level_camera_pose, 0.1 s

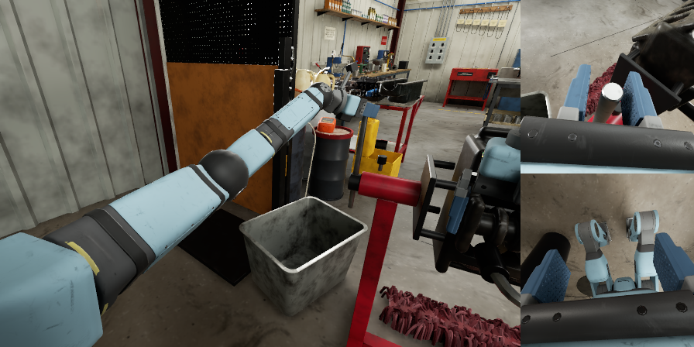R 287 189 247, 0 100 0, 77 0 -64, 94. L 329 152 805, 94 26 21, 22 0 -98, 36. Camera 1222, 0 41 91, 100 0 0
R572547312500600500577500436094 L582538451594526521522500402036

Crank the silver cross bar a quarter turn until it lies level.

L582538451594526521522500402006
